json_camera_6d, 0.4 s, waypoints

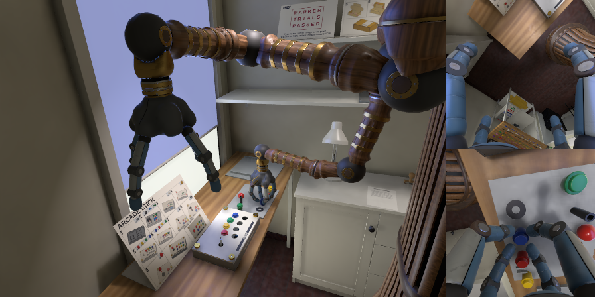R 218 275 1425, 7 92 39, -16 -38 91, 37, tips 0 -28 179, 28 0 179, 0 28 179, -28 0 179. L -113 60 576, 7 92 39, 46 -38 80, 195, tips 0 110 179, 110 0 179, 0 -110 179, -110 0 179. Base. Camera 1722, -7 -92 -39
{"right": {"position": [0.218, 0.275, 1.425], "rotation": [-0.985, 0.126, -0.121, -0.160, -0.379, 0.912], "gripper": 0.037, "thumb": [0.000, -0.028, 0.179], "index": [0.028, 0.000, 0.179], "middle": [0.000, 0.028, 0.179], "ring": [-0.028, 0.000, 0.179]}, "left": {"position": [-0.113, 0.060, 0.576], "rotation": [-0.882, -0.123, 0.454, 0.465, -0.377, 0.801], "gripper": 0.195, "thumb": [0.000, 0.110, 0.179], "index": [0.110, 0.000, 0.179], "middle": [0.000, -0.110, 0.179], "ring": [-0.110, 0.000, 0.179]}, "base": [0.000, 0.000, 0.000]}

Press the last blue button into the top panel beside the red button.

{"right": {"position": [0.218, 0.275, 1.425], "rotation": [-0.985, 0.126, -0.120, -0.160, -0.380, 0.911], "gripper": 0.023, "thumb": [0.000, -0.020, 0.179], "index": [0.021, 0.000, 0.179], "middle": [0.000, 0.021, 0.179], "ring": [-0.021, 0.000, 0.179]}, "left": {"position": [-0.113, 0.060, 0.576], "rotation": [-0.883, -0.124, 0.454, 0.465, -0.377, 0.801], "gripper": 0.195, "thumb": [0.000, 0.110, 0.179], "index": [0.110, 0.000, 0.179], "middle": [0.000, -0.110, 0.179], "ring": [-0.110, 0.000, 0.179]}, "base": [0.000, 0.000, 0.000]}
